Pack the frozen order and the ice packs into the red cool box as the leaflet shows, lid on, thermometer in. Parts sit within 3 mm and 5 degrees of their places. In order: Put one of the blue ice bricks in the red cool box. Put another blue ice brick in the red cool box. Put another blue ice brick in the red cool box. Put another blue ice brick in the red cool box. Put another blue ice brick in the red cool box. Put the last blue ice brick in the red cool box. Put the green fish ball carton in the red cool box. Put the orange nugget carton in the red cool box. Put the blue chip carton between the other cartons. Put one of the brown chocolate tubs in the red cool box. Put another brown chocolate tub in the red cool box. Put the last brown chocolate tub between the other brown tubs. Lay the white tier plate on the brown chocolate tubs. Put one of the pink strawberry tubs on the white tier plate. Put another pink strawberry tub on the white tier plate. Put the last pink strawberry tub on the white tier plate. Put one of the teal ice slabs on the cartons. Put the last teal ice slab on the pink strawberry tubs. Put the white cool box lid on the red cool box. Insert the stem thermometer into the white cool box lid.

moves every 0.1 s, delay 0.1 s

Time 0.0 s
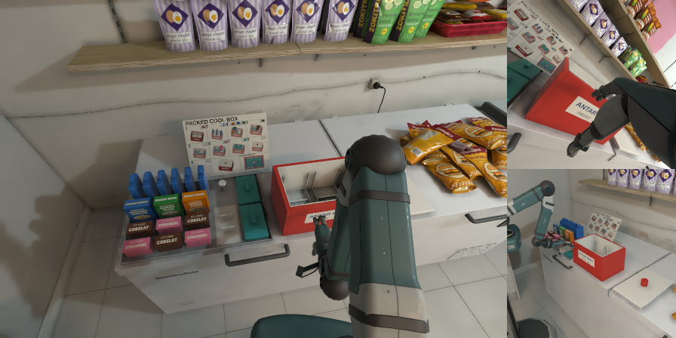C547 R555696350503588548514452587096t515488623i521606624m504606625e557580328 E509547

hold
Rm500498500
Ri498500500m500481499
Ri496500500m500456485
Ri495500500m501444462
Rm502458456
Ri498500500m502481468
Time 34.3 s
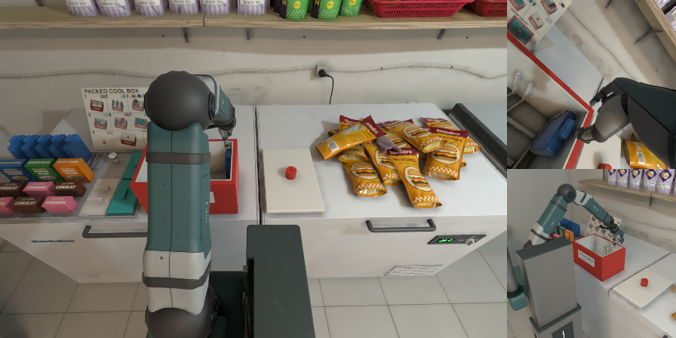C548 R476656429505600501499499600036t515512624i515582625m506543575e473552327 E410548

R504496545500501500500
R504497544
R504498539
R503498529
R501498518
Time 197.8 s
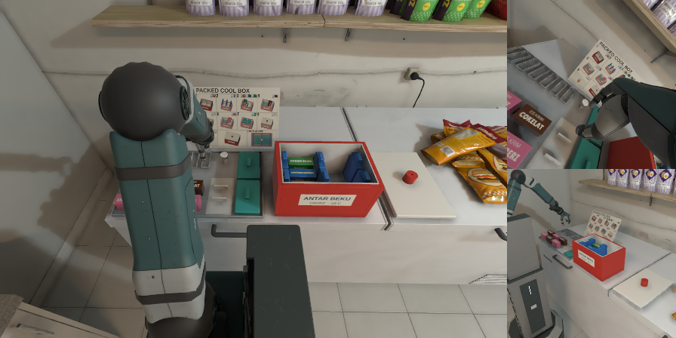C548 R456654408493600502502498600028t516517624i515576625m506543574e468542314 E410548

B534500499
B526500500
B518500500
B509500500
hold
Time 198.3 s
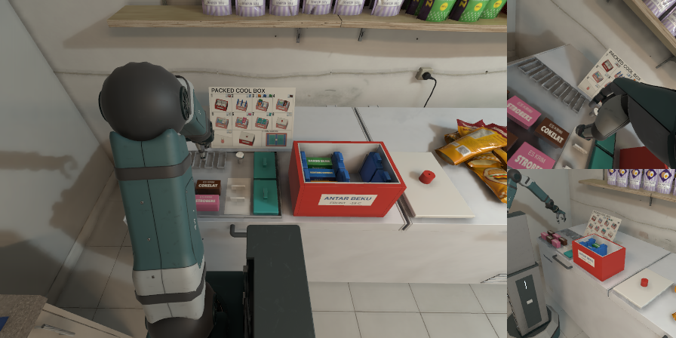C548 R456654408493600502502498600028t516517624i515576625m506543574e468542314 E410548

hold
R500509500t500493500i500507500
R498519499500500500500t500492500i500508500
R497532500
R497542500
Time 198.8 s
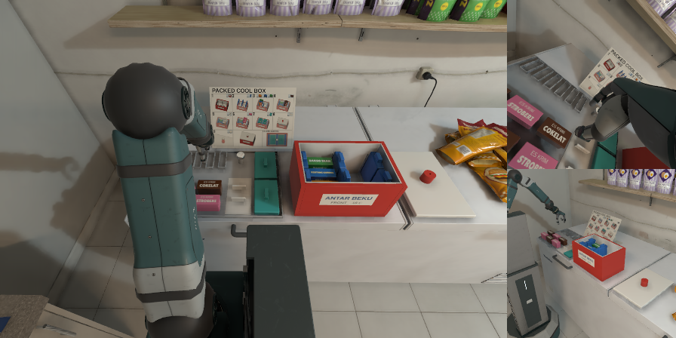C548 R456658408493600502502498600035t515512624i515582625m506543574e467544316 E410548

R497549499
R497551499
R497549499
R498545499501500500500
R499534499
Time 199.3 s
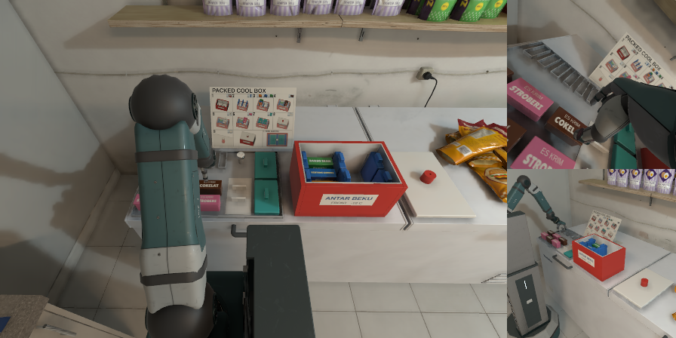C548 R454683408492600501502499600040t515509624i515584625m506543574e465556332 E410548

R499523499500500500500
R500511499
hold
hold
hold
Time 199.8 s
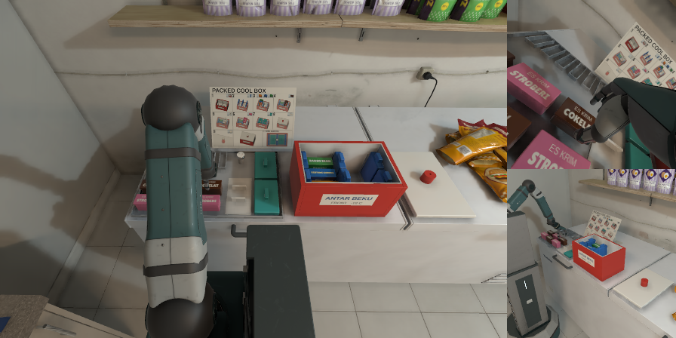C548 R454694408492600502502498600040t515509624i515584625m506543574e465563338 E410548

hold
R499505501
R499510501
R499513500
R500514500
R500514500
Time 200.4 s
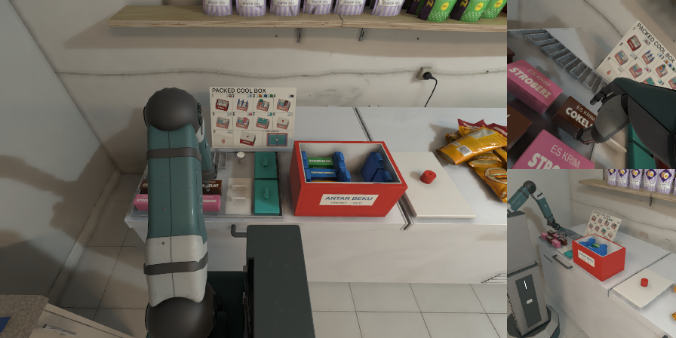C548 R454697408492600502502498600040t515509624i515584625m506543574e464566340 E410548

R500512499
R500506500
R500502500
hold
hold
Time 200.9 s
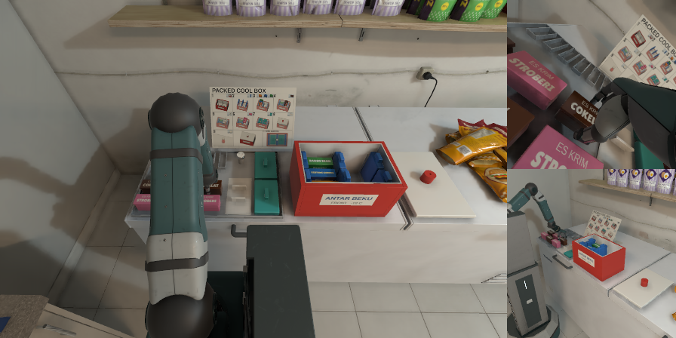C548 R454702408492600502502498600040t515509624i515584625m506543574e464570343 E410548

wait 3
Rt500513500i500488500
hold
Rt500512500i500488500
Rt500499500i500499500
Rt500506499i501492499m500500498
Rt501515497i502484497m500500497
Rt501519496i502481496m500500497
Rm500500497
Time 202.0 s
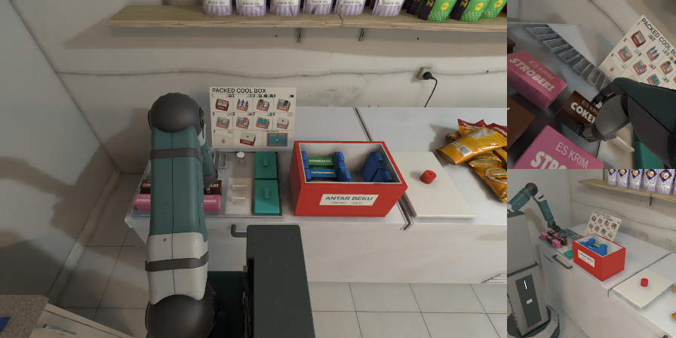C548 R454702408492600502502498600026t515518624i515574626m507543572e464570343 E410548

R500495500t501522495i502478494m500500497
R500489500m500500497
R500480499m500500497
R500470499
R500461501i504479495m500500497
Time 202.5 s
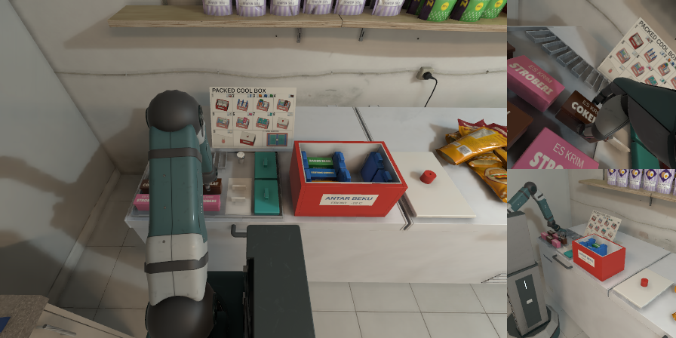C548 R454698408492600502502498600025t515519624i514573625m507544568e464566341 E410548

R500454502
R499451505m500500497
R499451510
R499451515
R499452518500499499500m500501499
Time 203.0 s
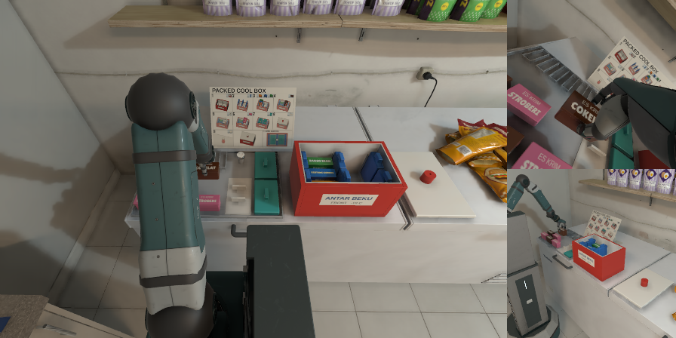C548 R454674410492600502502498600025t515519624i516574625m507544564e465552328 E410548

R499454518
R499457517
R499464514
R499474510
R499485506
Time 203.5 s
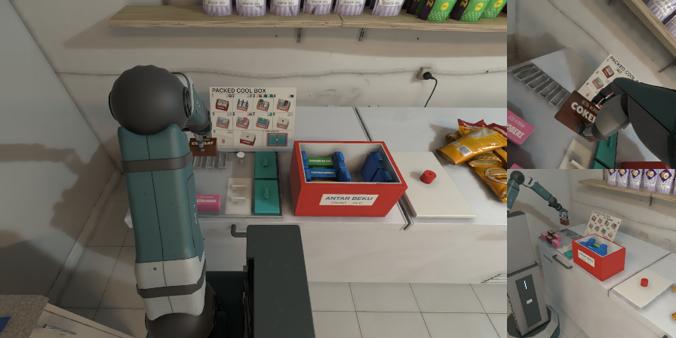C548 R453651419493600502501498600025t515519624i516574625m507545563e466546319 E410548

R499493503
hold
R500500500
hold
Rt503522495
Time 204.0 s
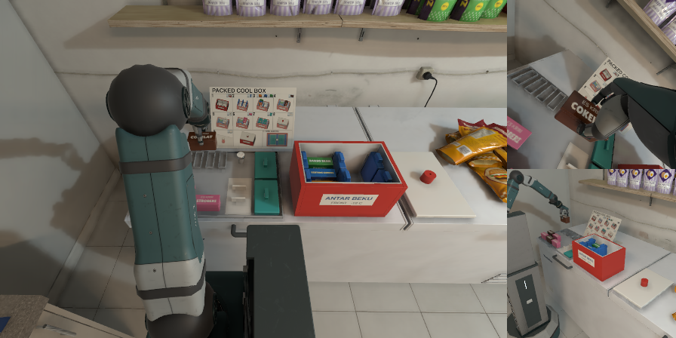C548 R453647421493600502501498600025t515519624i516574625m507545563e466545318 E410548

hold
B497500499
B490500499
B481500500
B473500500
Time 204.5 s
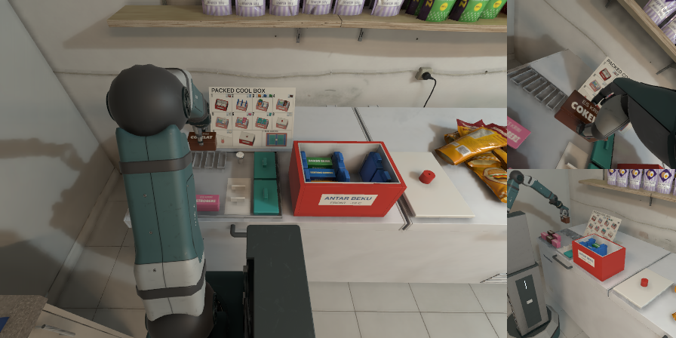C548 R453647421493600502501498600025t516519624i516574625m507545563e467545318 E410548

B466500500
B460500499
B454500499
B447500499
B442500499
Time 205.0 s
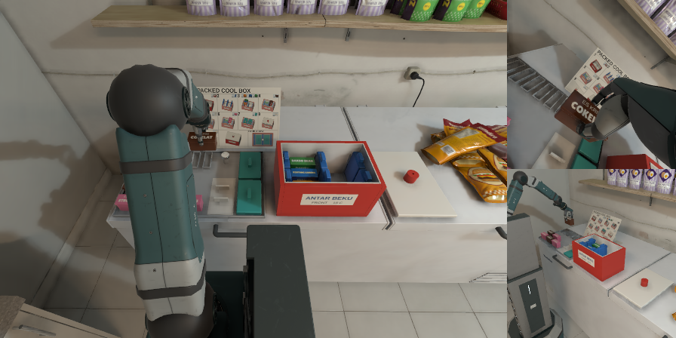C548 R453647421493600502501498600025t516519624i516574625m507545563e467545318 E410548

B438500499
B434500499
B431500499
B429500499
B428500499
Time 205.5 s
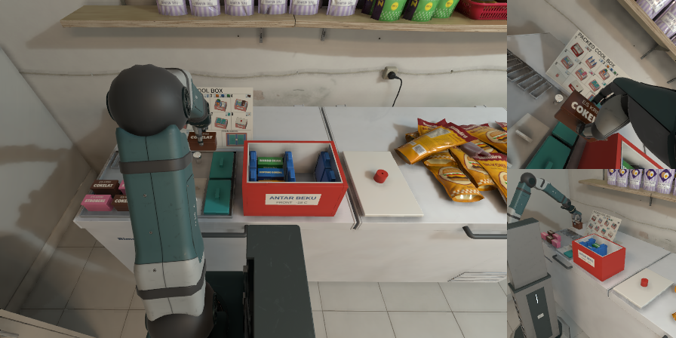C548 R453647421493600502501498600025t516519624i516574625m507545563e467545318 E410548

B427500499
B428500499
B429500499
B432500499
B435500499
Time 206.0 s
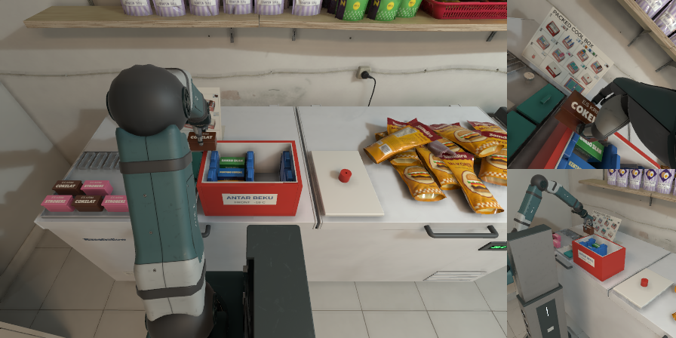C548 R453647421493600502501498600025t516519624i516574625m507545563e466545318 E410548

B439500499
B444500499
B449500499
B455500499
B461500499
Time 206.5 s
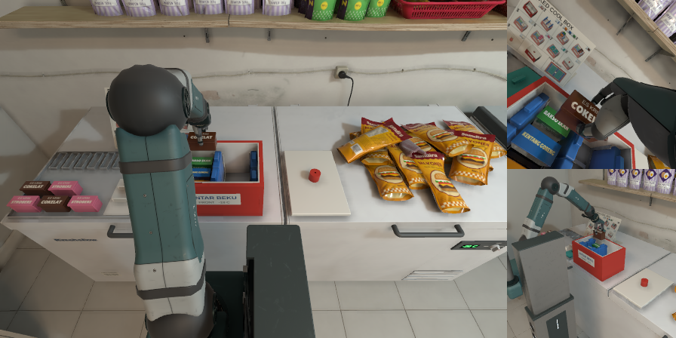C548 R453647421493600502501498600025t516519624i516574625m507545563e466545318 E410548

B468500500
B476500500
B483500500
B491500500
hold
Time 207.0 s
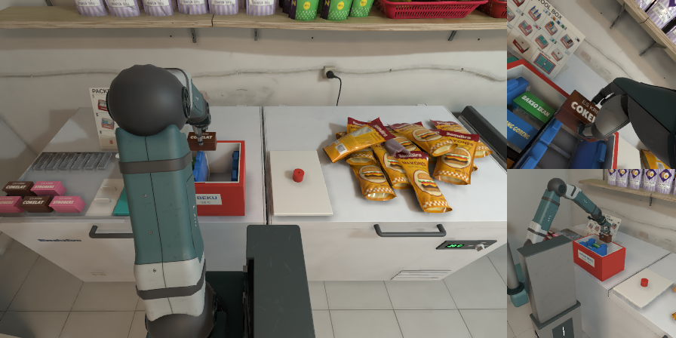C548 R453647421493600502501498600025t516519624i516574625m507545563e466545318 E410548

hold
hold
hold
hold
hold
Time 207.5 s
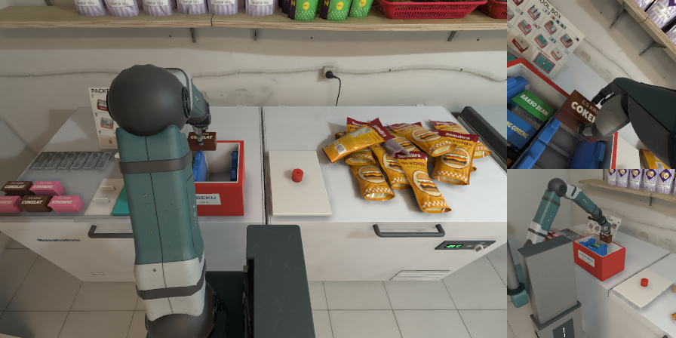C548 R453647421493600502501498600025t516519624i516574625m507545563e466545318 E410548

hold
R509502500500500499500
R518505499500500497500
R521510499501500497500
R520514498502500497500
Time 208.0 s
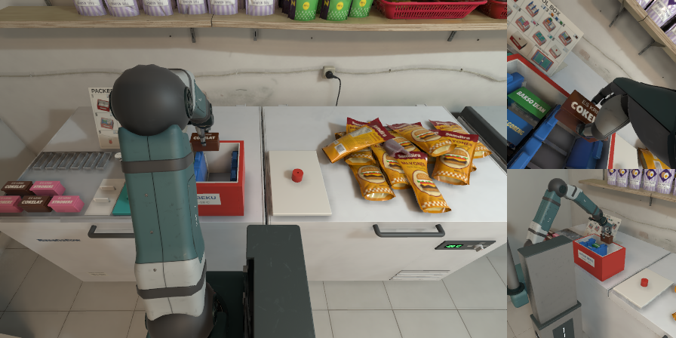C548 R457648421495600502501498600025t516519624i516574625m507545563e467545319 E410548

R513516498502500498500
R507515499502500499500
R502510499
hold
hold
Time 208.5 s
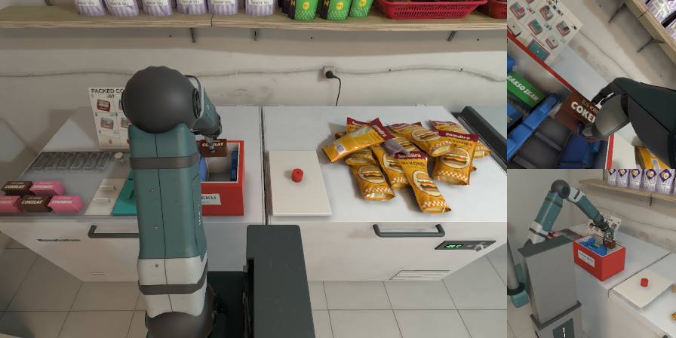C548 R463656420498600505500495600025t516519624i516574625m507545563e469547321 E410548

R501499500
hold
hold
R500507499502500500500
R500516498503501501500
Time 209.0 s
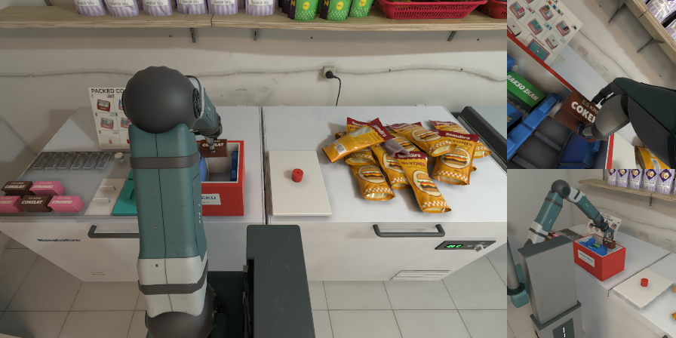C548 R463656420498600505500495600025t516519624i516574625m507545563e469547321 E410548

R500525498504501501500
R500532498505500500500
R500539498505500500500
R500542499504500500500
R500540500503500500500
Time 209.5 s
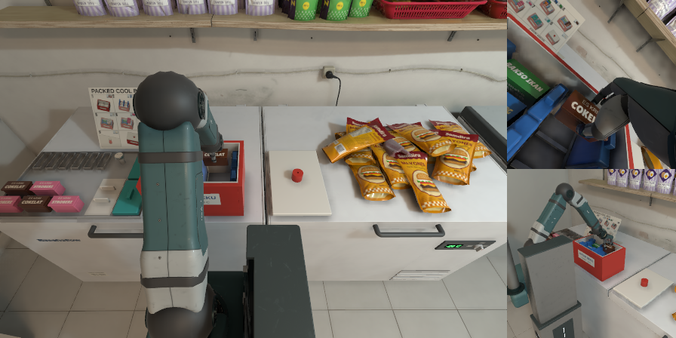C548 R463670420497599512501488599025t516519624i516574625m507545563e469553329 E410548

R500535501503500500500
R500530503
R500526504
R500520503
R500516501
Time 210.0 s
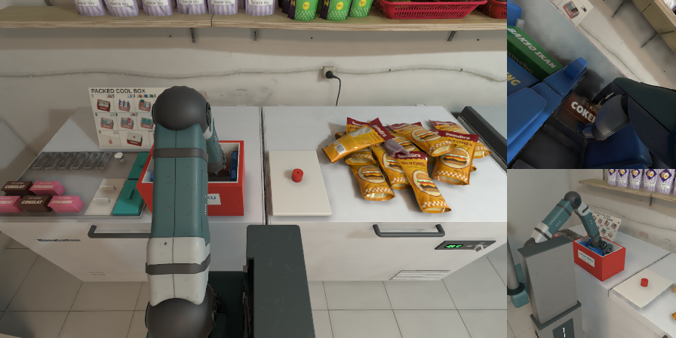C548 R463689421497599516501484599025t516519624i516574625m507545563e469565340 E410548

R500513500
R501513500
R501512500
R502509500
R501505499
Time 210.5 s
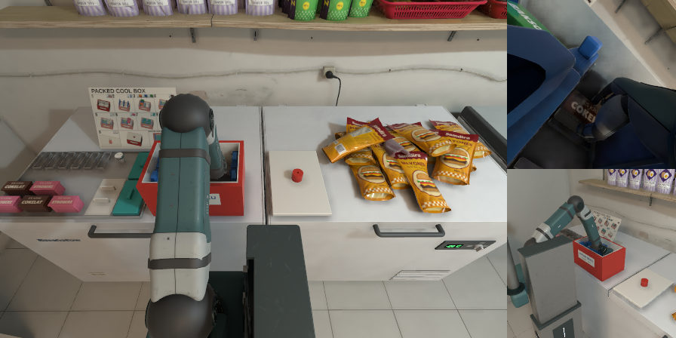C548 R463697421497599516501484599025t516519624i516574625m507545563e469571344 E410548

hold
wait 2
R500500500500500500500
hold
R500500500
hold
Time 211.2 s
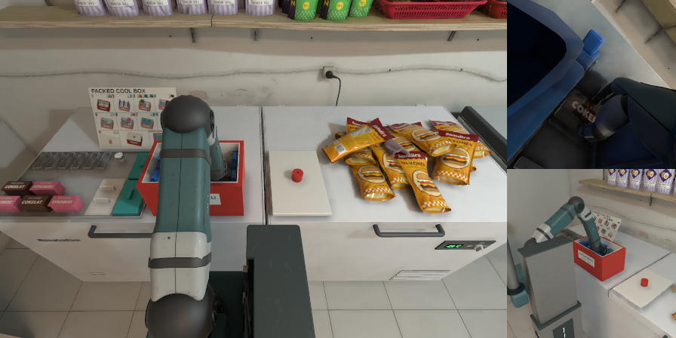C548 R463698421497599516501484599025t516520624i516574625m507545563e469572345 E410548

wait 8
Rt502517497i501483496
Rt500506499i500493499
Rt500499500i500501500
Rt500497500i501503500
Rt500496500i501504500
Rt500495500i500505500m500499505
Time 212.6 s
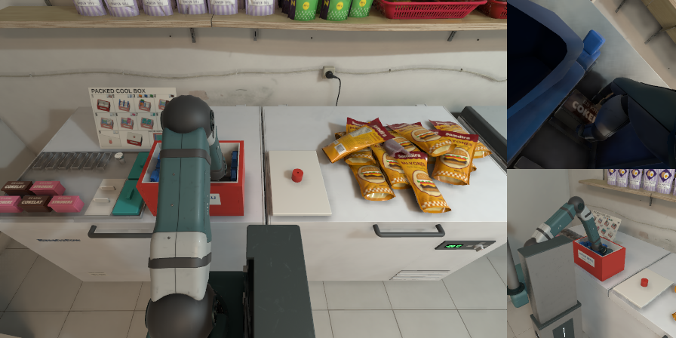C548 R463698421497599516501484599029t516517624i516577625m507545563e469572345 E410548

Ri499505500m500499506
Rt499498500i499504500m500500507
R500499500i499504500m500500506
R501493500m500500505
R501486500
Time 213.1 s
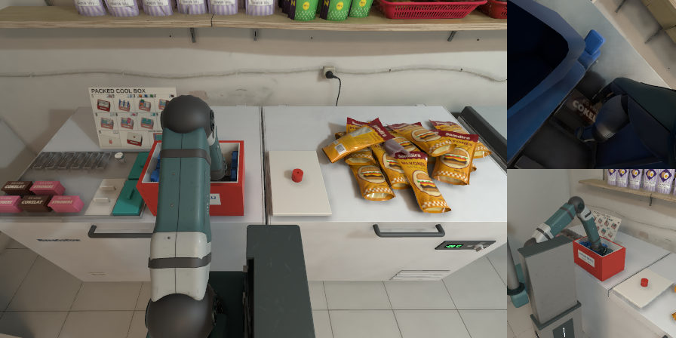C548 R463698421497599516501484599034t515513624i515580626m507544571e469572345 E410548

R501475500m500500502
R500464499
R500454498
R500448497
R500445497i500499500
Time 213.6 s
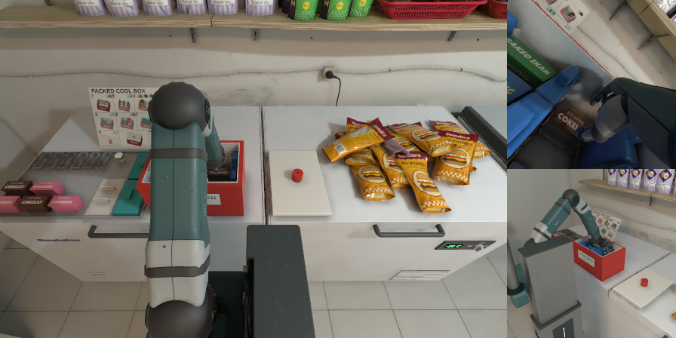C548 R463680420497599517501483599036t515513624i515583625m507543574e469561337 E410548

R500447497499500500500
R498456496497500500500i500498500
R494467495494500500500
R488480494490499501500
R484490492486499501500
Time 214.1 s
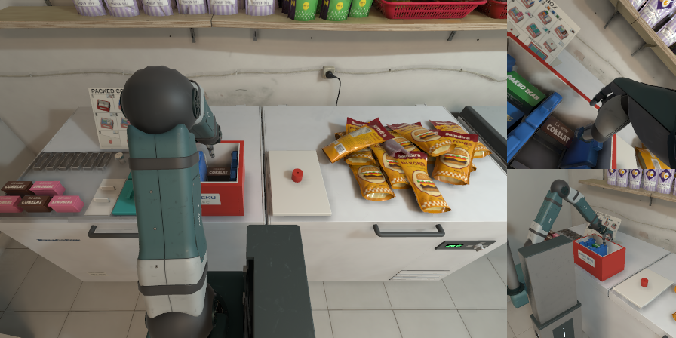C548 R462656418497599511501489599035t515513624i515581625m507543574e469547321 E410548

R482496490484499501500
R480497490483500501500
R480498490483500501500
R480498490483500500500
R482498491485500500500
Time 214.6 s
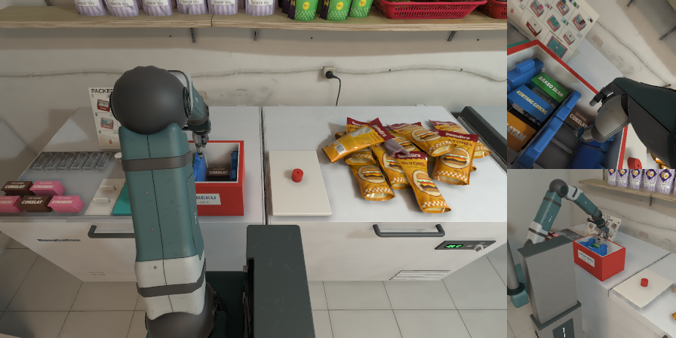C548 R452654411495598481500519598035t515513624i515581625m507543574e466547321 E410548

R486498492489500500500
R492500495494500500500
hold
hold
hold
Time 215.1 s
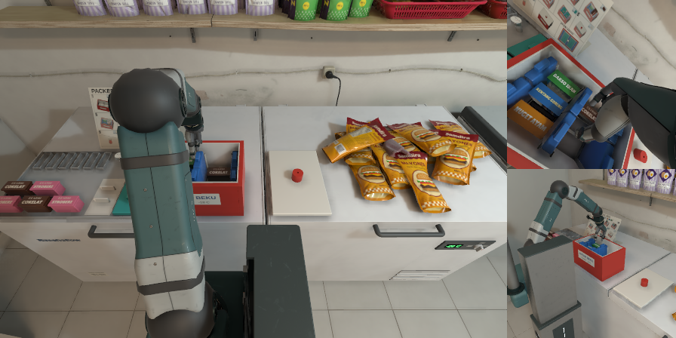C548 R447654408495595468500532595035t515513624i515581625m507543574e463549323 E410548

B501500500
B505500500
B511500500
B517500500
B523500500
B530500500
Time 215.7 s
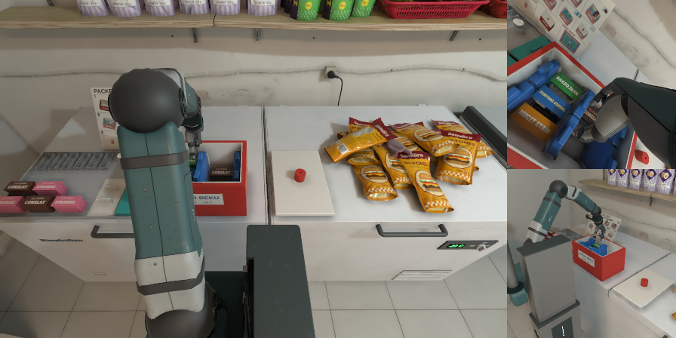C548 R447654408495595468500532595035t515513624i515581625m507543574e463549323 E410548

B535500501
B541500501
B546500501
B551500500
B554500500
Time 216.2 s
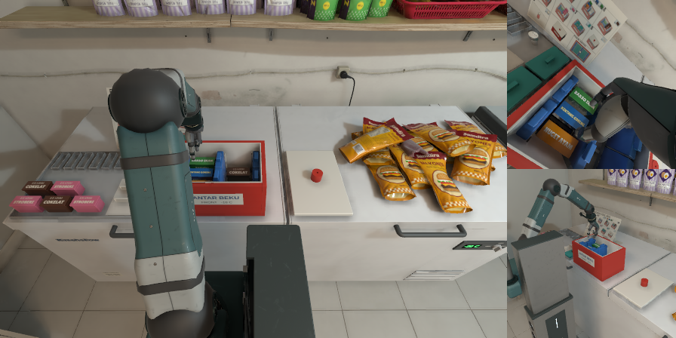C548 R447654408495595468500532595035t515513624i515581625m507543574e463549323 E410548

B558500500
B563500501
B566500501
B568500501
B570500500
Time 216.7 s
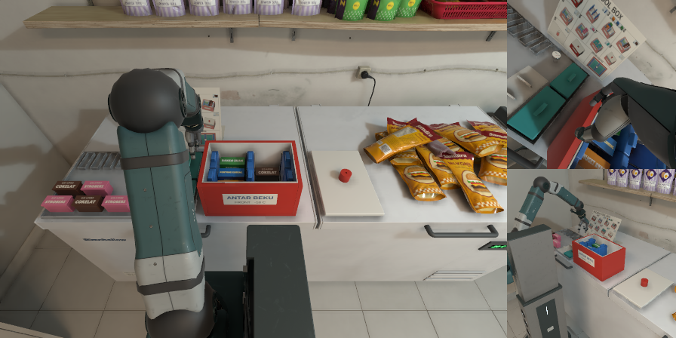C548 R447654408495595468500532595035t515513624i515581625m507543574e463549323 E410548

B572500500
B574500501
B575500501
B574500501
R500499500 B574500500
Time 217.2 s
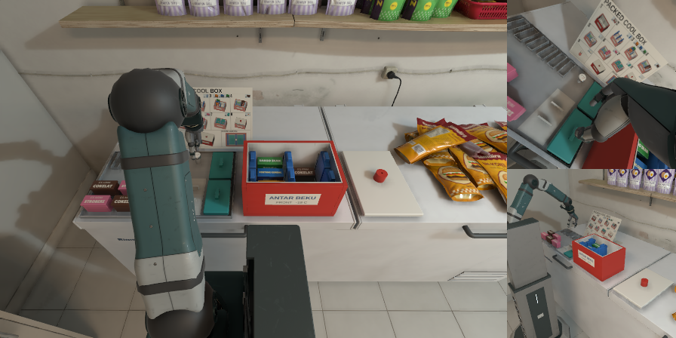C548 R447654408495595468500532595035t515513624i515581625m507543574e464549323 E410548

B573500500
B571500501
B569500501
B567500501
B564500500
